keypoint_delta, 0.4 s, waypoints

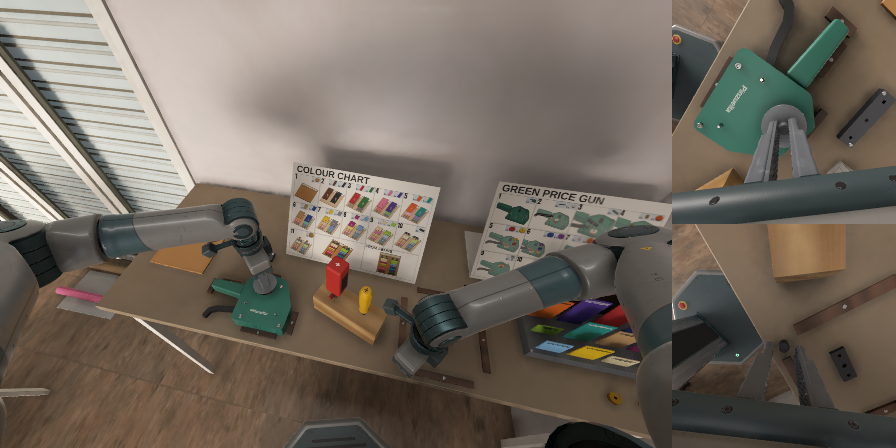R 176 722 186, 1 100 0, 74 -1 67, 30. L -203 694 391, 0 100 0, -53 0 85, 14. Base. Camera 763, 0 76 65, 100 0 0

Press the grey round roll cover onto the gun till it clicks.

L501505500508501488492501512 B500500500
